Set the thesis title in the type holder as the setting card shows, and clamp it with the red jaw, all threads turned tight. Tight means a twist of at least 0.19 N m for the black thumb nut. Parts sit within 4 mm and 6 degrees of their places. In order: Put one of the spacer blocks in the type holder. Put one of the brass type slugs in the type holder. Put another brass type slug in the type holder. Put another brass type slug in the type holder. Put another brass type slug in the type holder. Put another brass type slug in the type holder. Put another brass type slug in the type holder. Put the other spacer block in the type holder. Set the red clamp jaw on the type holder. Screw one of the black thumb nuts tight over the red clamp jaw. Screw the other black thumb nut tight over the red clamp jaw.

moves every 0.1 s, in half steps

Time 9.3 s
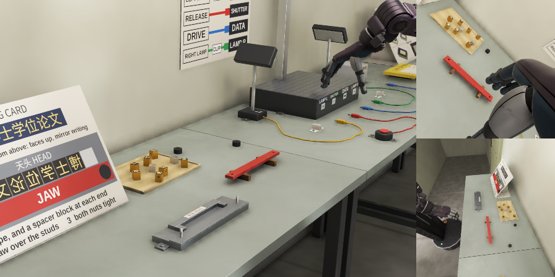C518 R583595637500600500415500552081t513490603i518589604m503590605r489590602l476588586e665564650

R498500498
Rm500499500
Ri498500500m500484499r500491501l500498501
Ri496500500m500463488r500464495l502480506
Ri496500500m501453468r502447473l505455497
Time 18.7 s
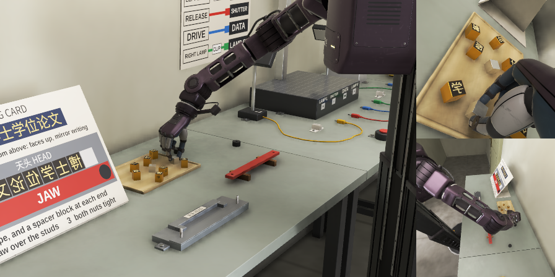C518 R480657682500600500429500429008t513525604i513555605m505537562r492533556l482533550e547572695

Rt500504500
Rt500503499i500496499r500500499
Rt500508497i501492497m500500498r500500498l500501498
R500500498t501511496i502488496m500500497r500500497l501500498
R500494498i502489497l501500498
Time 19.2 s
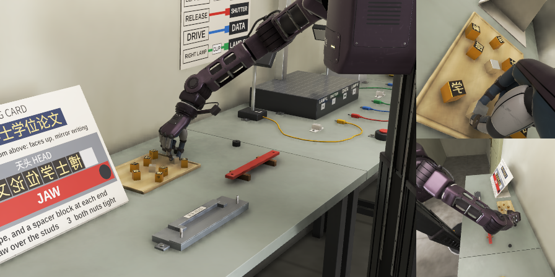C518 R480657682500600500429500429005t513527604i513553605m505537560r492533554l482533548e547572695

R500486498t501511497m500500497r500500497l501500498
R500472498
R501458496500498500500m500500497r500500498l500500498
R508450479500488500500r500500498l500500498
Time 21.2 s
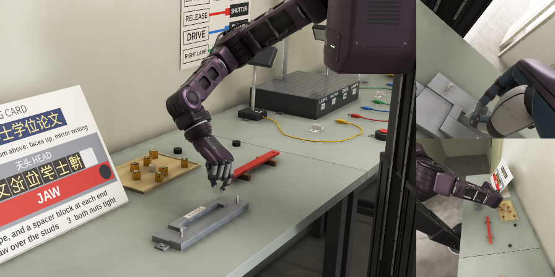C518 R509646602500600500581500442006t513527604i513553605m505538552r491536547l482535543e519579667

R507516485500490500500
R503510495
hold
hold
hold
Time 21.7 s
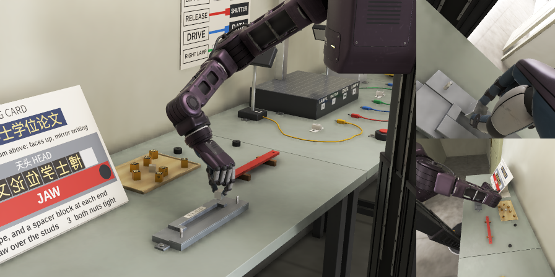C518 R510648601500600500583500444006t513527604i513553605m505538552r491536547l482535543e519580664

R498506498500504500500
R496512497500506500500
R498516498
R500518500
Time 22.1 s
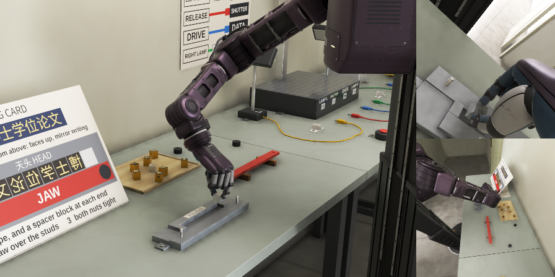C518 R509651601500600500581500442006t513527604i513553605m505538552r491536547l482535543e519581664

R502518500
R500516500
R500510500
R500506502
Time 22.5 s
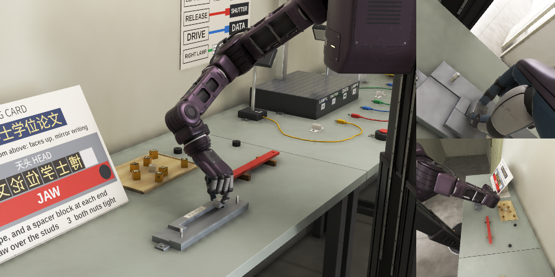C518 R509653601500600500582500442006t513527604i513553605m505538552r491536547l482535543e520582663

R502504502
R502506500
R500506498
R500506498t501508498i501492498
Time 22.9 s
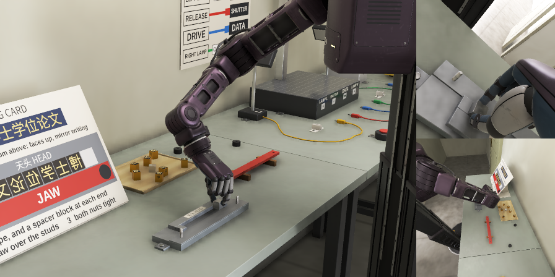C518 R509655602500600500582500442006t513527604i513553605m505538552r491536547l482535543e520583662

Rt500503499i500497499
Rt500499500i500501500
Rt500497500i500503500
Rt500495500i500504500
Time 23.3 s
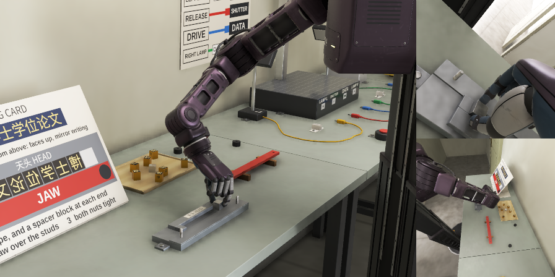C518 R509655602500600500582500442009t513525604i513555605m505538552r491536547l482535543e520583662

hold
Rt500496500m500499503r500499502l500499502
Ri500501500m500499505r500499505l500499503
Rm500500505r500499504
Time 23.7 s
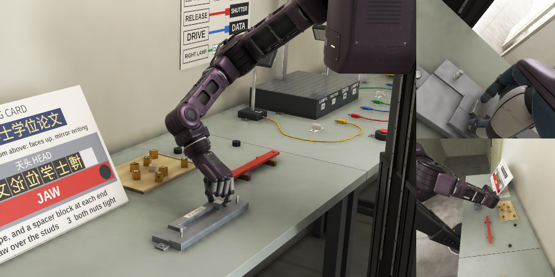C518 R509655602500600500581500442014t513521604i513558605m505537555r491535549l481534545e520583662

Rm500500505l501498503
Rm500500502r501498503l501499503
Rm500500502l501499502
Rm500500502r500499502
Rr500500501l500500501
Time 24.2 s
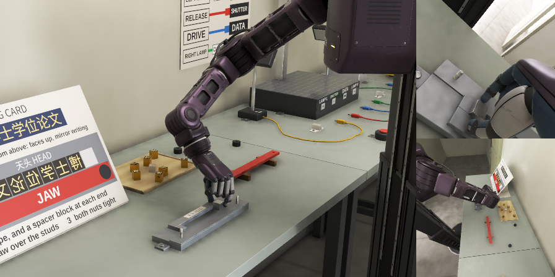C518 R509655602500600500581500442015t512520604i513559605m506537560r492533554l482532548e520583662

Rm500500502l500500501
R502498498r500501501
R502492498l500500501
R500482500m500500501r500501501
R497468504500504500500
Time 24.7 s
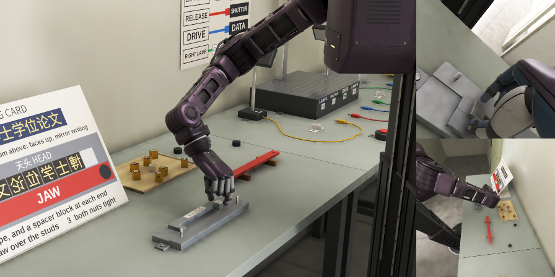C518 R509653602500600500581500442015t512520604i513559605m506537562r492534555l482532550e520582663

R492460511500508500500
R476462530500522500500
R457468551500538500500
R441478572500554500500
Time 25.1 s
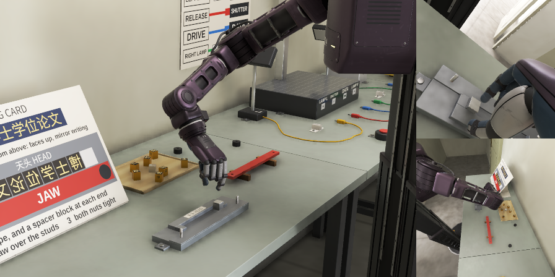C518 R504646608500600500572500430015t512520604i513559605m506537562r492534555l482532550e522578671

R432484586500564500500e528470563
R427490591500568500500e529472557
R424492593500570500500e527478546
R425500591500568500500e526486534
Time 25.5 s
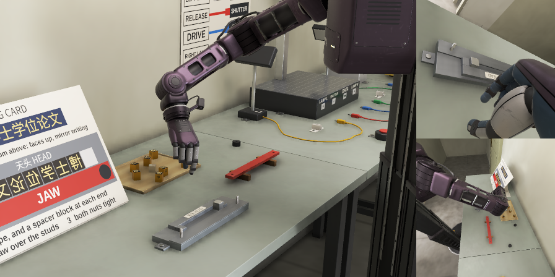C518 R489643627500600500532500405015t513520604i513559605m506537562r492534555l482532550e528573682

R425506589500566502500e522490525
R436510577500558502500
R448514565502548500500
R464518546502536500500
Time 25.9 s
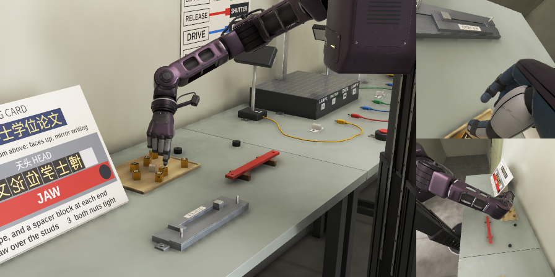C518 R476645644500600500490500400015t513520604i513559605m506537562r492534555l482532550e531572685

R476518528502522502500
R487514512500512502500
R495510505
R500506500
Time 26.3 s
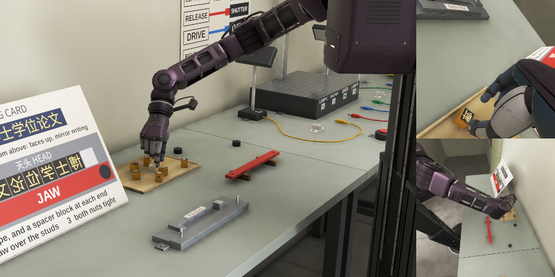C518 R472648648500600499479499402015t513520604i513559605m506537562r492534555l482532550e531573684

R502502498502500500500
hold
hold
R500510498500498500500
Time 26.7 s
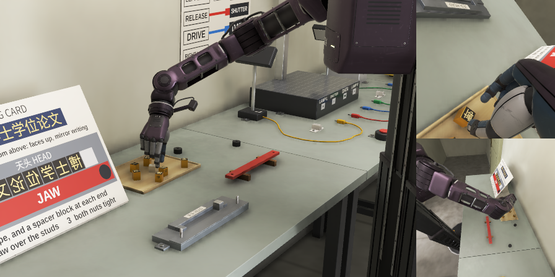C518 R472649648500600500479500402015t513520604i513559605m506537562r492534555l482532550e531573684

R501522496
R501528496500496500500
R500526498
R502522498
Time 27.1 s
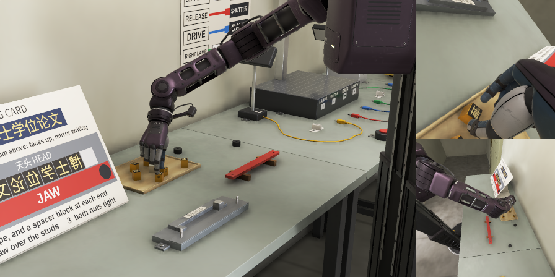C518 R472653648500600500481500402015t513520604i513559605m506537562r492534555l482532550e529577681

R502518498t500504500i500496500
R500510498
R500506498t500504500i500495500
Rt500504500i500495500
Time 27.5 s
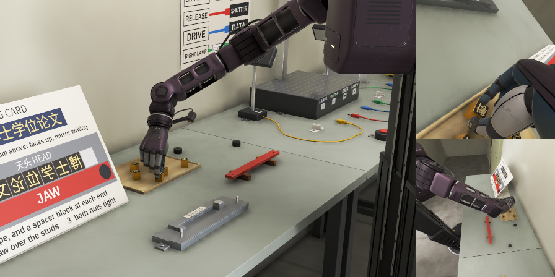C518 R472657648500600500481500402010t513523604i513555605m506537562r492534555l482532550e529578679

Ri500495500
Rt500501500i500499500
Rt501503499i501496499
Rt501508498i502491497m500500498r500500498l501501498
Rt501511497i502488496m500500497
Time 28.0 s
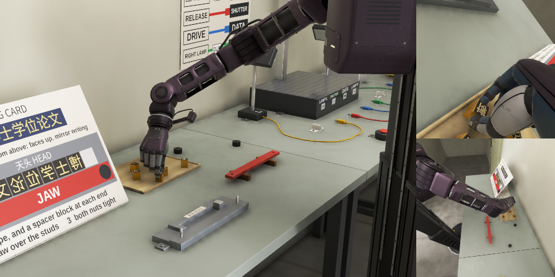C518 R472657648500600500481500402007t513525604i513553606m506537562r492534555l482532550e529578679

Rr500500497
R502494498t501512496m500500497l500500498
R503486496r500500498
R503472496m500500497r500500498l500500498
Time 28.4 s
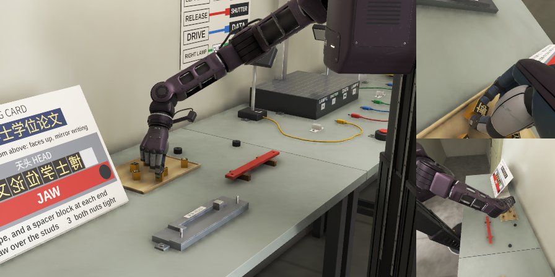C518 R472656648500600500481500402006t513526604i513552605m506537559r492534552l482533547e529578679

R503456496t501511497i502488496r500500498l500500498
R511450484500488500500
R529452459500472500500m500500498r500500498l500501498e498472518
R549462428500454500500e491480506
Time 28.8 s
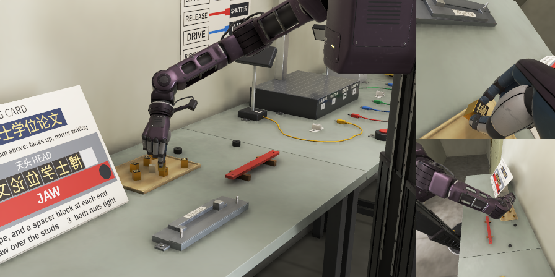C518 R474647644499600500490500401006t513526604i514551605m506537556r492534550l482534545e530573684

R566472407500442498500
R574480397500432498500m500500498r499501499l500501499
R575486393500430500500
R575494391500428500500
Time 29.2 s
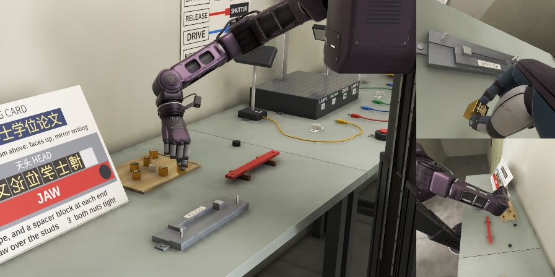C518 R488643624499600500534501406006t513526604i514551605m506537554r491534548l482535543e526573680

R575498391500428498500e459518439
R572504398500434498500m500501499r500501499e460518433
R560508416500446500500
R548514434498458500500
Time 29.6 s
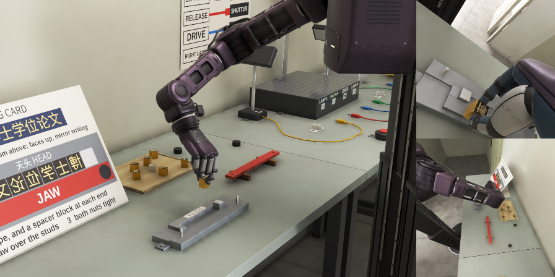C518 R502644604499600501572501431006t513526604i514551605m506538552r491535547l482535543e519577668

R534516454498470500500e477506454
R520518471500482498500e480498467
R509514485500490500500
R503508495
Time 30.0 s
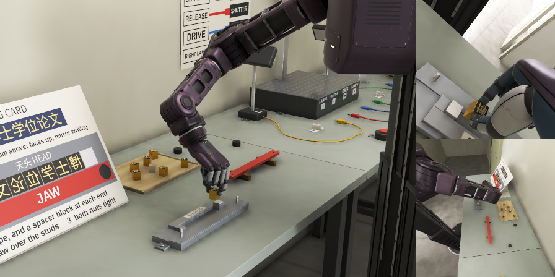C518 R506647597500600500582500443006t513526604i514551605m506538552r491535547l482535543e515578660

R502502498500500500500
hold
hold
hold
R501506496500502500500
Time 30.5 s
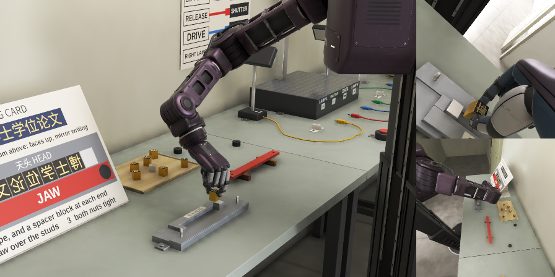C518 R507647597500600500583500444006t513526604i514551605m506538552r491535547l482535543e515578660

R499512496500504500500
R499516496500504500500
R500518498
R502518500
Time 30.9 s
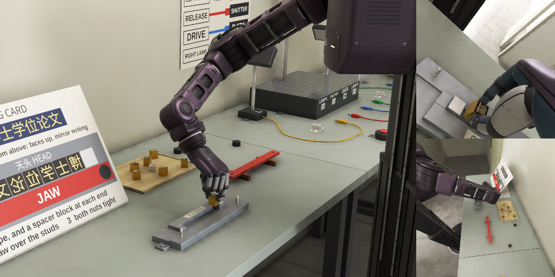C518 R506651597500600500581500442006t513526604i514551605m506538552r491535547l482535543e516580659

R502516500
R502510500
R502504502
R502504502
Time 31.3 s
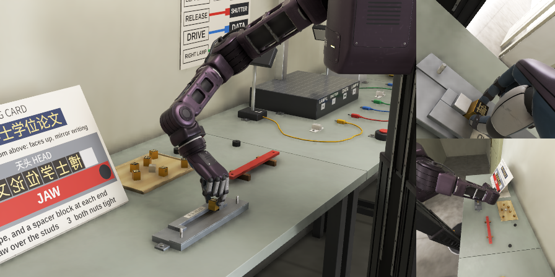C518 R506653597500600500581500442006t513526604i514551605m506538552r491535547l482535543e516581659

R500506500
R500506500
R500506498t502509498i501492498r500501500
Rt500503499i500497499r500501500
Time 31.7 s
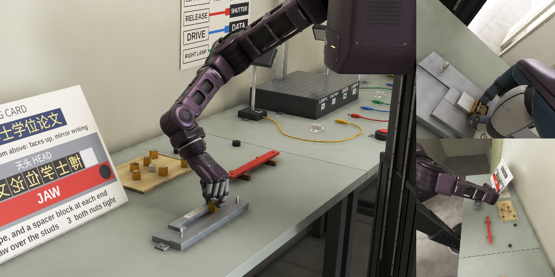C518 R506654597500600500581500442006t513526604i514552605m506538552r491536547l482535543e517582658

Rt500499500i500501500r500499500
Rt500496500i500503500r500499500
Rt500495500i500504500
hold
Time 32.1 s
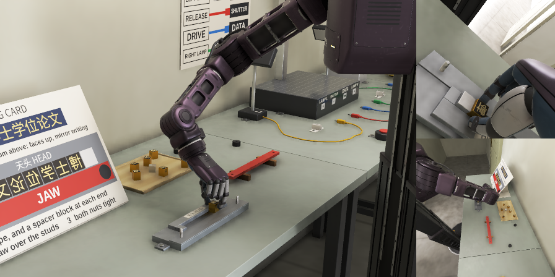C518 R506655597500600500581500442011t513523604i513555605m506538552r492535547l482535543e517582658

Ri500503500m500499503r500500501l500499502
Rm500499506r500500503l500498503
Rm500498506r500499503l501498503
Ri499501500m499500505r500499505l501499504
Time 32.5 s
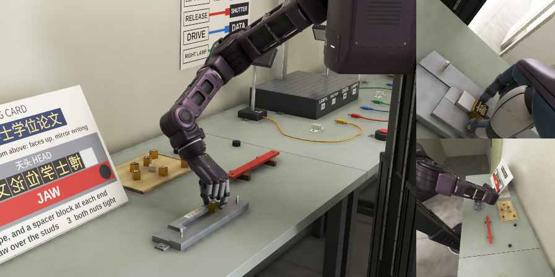C518 R506655597500600500581500442014t513520604i513558605m506536558r492535550l482533546e517582658

Rm499500504
Rm500500502r500500504
Rm500500502r500500502l500500502
Rr500500502
R502496498r500500501
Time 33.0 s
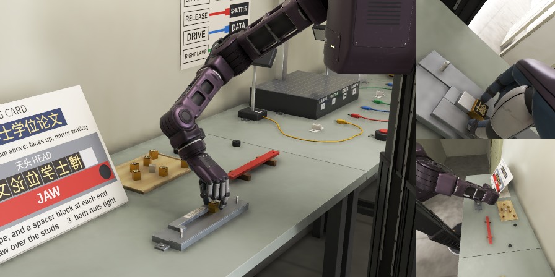C518 R506655597500600500581500442015t513520604i513559606m505536562r492534555l482533550e517582658

R502486498t500499500
R500474502500504502500
R495462507500510500500
R486462518500522500500
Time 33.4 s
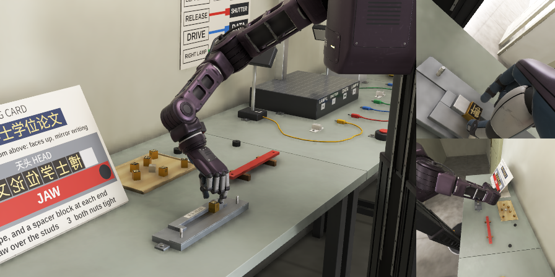C518 R506650598500600500579500439015t513520604i513559606m505536562r492534556l482533550e517580661

R478466528500538500500
R467474540500554500500e522476562
R462480549500568500500e529474567
R456484554500574500500
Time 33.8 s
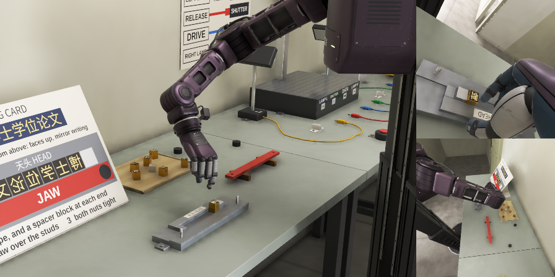C518 R499644606500600500553500415015t513520604i513559606m505536562r492534556l482533550e521575673

R456486558500576500500
R456490558500576500500
R454492556500576500500
R454492556500576500500
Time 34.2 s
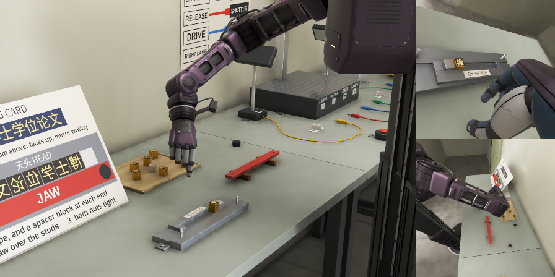C518 R490642618500600500502500400015t513519604i513559606m505536562r492534556l482533550e529571684

R456494556500576502500
R456496556500576502500
R456498556500576500500
R454498556500576500500
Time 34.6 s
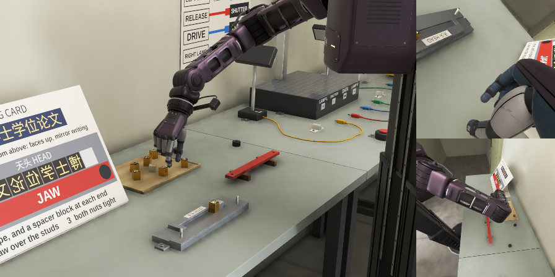C518 R481641631500600500450500413015t513519604i513559606m505536562r492534556l482533550e535568691

R454500556500576500500
R454502556502576500500
R456504556502576500500
R454504556502578502500
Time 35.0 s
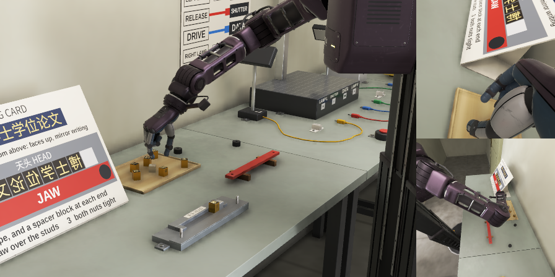C518 R471641643500600500413500451015t513519604i513559606m505536562r492534556l482533550e539570692

R454506558502578502500e505528487
R454508558502576500500
R454512556500578500500
R457516553502572500500
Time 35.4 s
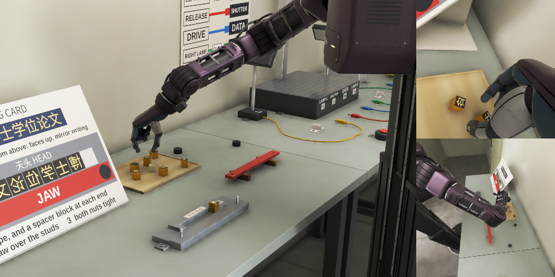C518 R462643655500600499400500504015t513519604i513559606m505536562r492534556l482533550e539576688

R465518544502562500500
R473518533502548500500
R481520525502536498500
R489518516502524498500
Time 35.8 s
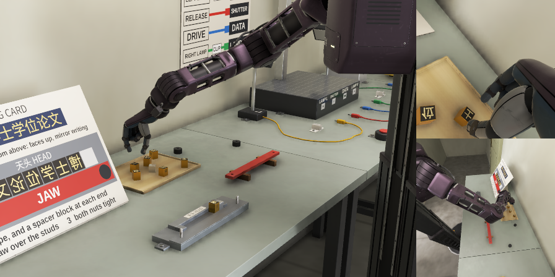C518 R455647663500600499408500539015t513519604i513559606m505536562r492534556l482533550e536581682

R495514507502512500500
R500508500
R502504498500502500500
hold
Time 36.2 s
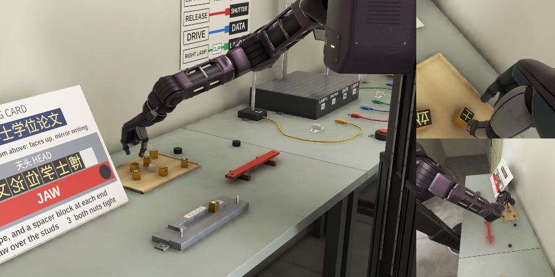C518 R455649664500600500410500544015t513519604i513559606m505536562r492534556l482533550e535583680

hold
hold
R500510498502498500500
R501520496
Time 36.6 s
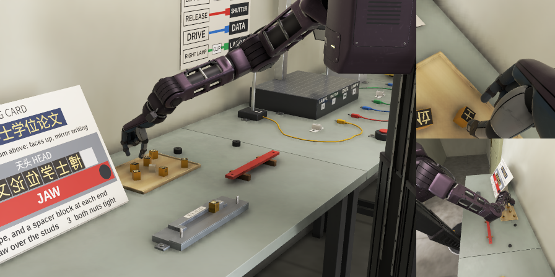C518 R454650664500600500410500543015t513519604i513559606m505536562r492534556l482533550e535583679

R501526496
R500526498
R500524498
R500518498t500504500i500494500
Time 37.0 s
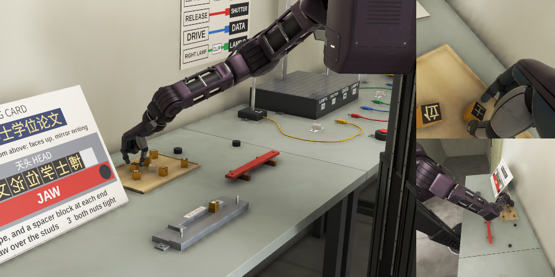C518 R454656664500600500410500543015t513520604i513559606m505536562r492534556l482533550e534586676

R500510498
R502504498i500494500
R502502498t500504500i501494500
Ri501494500
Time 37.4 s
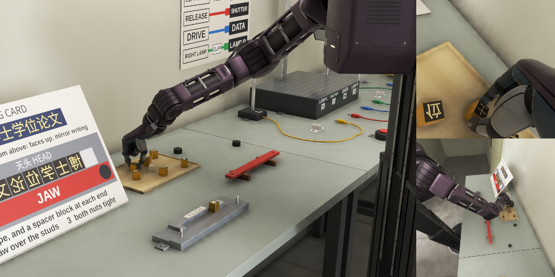C518 R454657664500600500410500543008t513524604i513552606m505536562r492534556l482533550e534586676

Rt499499500i500498499
Rt500503499i501494498r500500499
Rt500509497i501490496m500500498r500500498l500500498
Rt501513496i502489496m500500497r500500497
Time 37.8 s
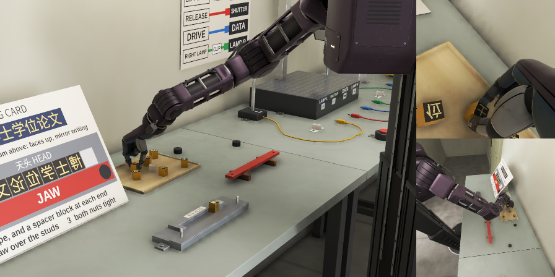C518 R454657664500600500410500543007t513524604i513550605m505536561r492534554l482533549e534586676

Rt501512497l501500498
R500494498i502489496m500500497r500500498l501501498
R500484498r500500498
R500470498m500500497r500500498l500500498
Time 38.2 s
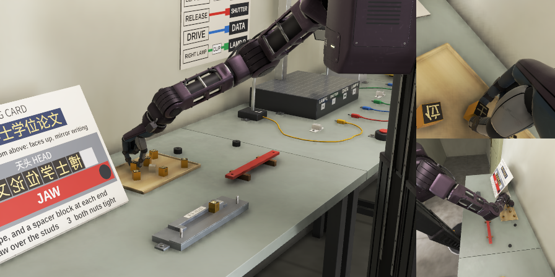C518 R454655664500600500410500543006t513524604i514550605m505537558r492534551l483534547e534586676

R503456496
R514448482500496500500t502512497m500500497r500500498l500500498e506476530
R531450457500490500500
R551458431500476500500
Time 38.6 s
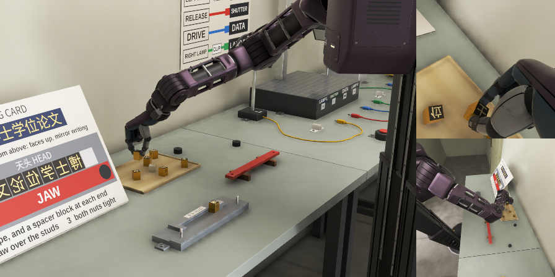C518 R458646658499600500408499539006t513524604i513550605m505537555r492534549l482534545e536582681

R567468409500460498500m500501498r500501498l500501498
R573476400500444498500
R573484400500432498500
R565490409500426500500
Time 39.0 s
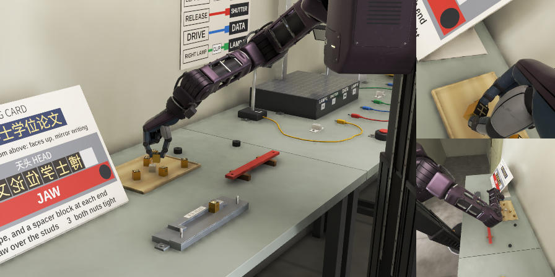C518 R472641639500600501400500500007t513524604i513550605m505538553r492535548l482535543e541581686

R559494418498422500500r499501499l500501500e500476518
R553496427498422498500
R548496434498422498500
R543498439498422498500
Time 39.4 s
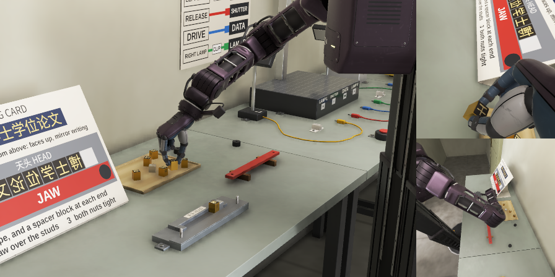C518 R482640625500600501415500448007t514524604i513550605m505538553r491536547l482535543e540576688

R540500443500422500500
R537500446500422500500
R535502450498422500500
R532502451498422498500
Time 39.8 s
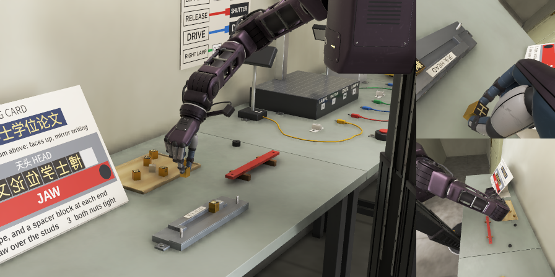C518 R490641614500600501455500411007t514524604i513550605m505538553r491536547l482535543e533571687

R532502453500424498500
R531502455500422500500
R531504455498422500500
R529506457498422498500
